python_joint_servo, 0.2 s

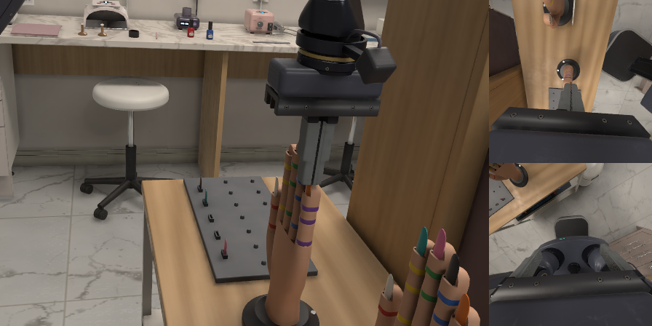R joints -39 16 22 77 -16 106 59, 288 -2 443, 0 0 -100, 0 -100 0, 110. L joints -3 34 5 70 -23 79 -54, 549 224 243, 0 0 -100, -91 -41 0, 1. Torso joints 507. Camera 552 -333 493, -12 90 -41, 98 18 9
right.servo_j([-0.672, 0.271, 0.388, 1.350, -0.279, 1.843, 1.030])
right.gripper.move(0.110)
left.servo_j([-0.057, 0.592, 0.082, 1.229, -0.403, 1.387, -0.939])
left.gripper.move(0.001)
torso.move(0.507)

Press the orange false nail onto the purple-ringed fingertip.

right.servo_j([-0.673, 0.269, 0.388, 1.353, -0.278, 1.842, 1.031])
left.servo_j([-0.057, 0.589, 0.083, 1.230, -0.402, 1.387, -0.939])
left.gripper.move(0.000)
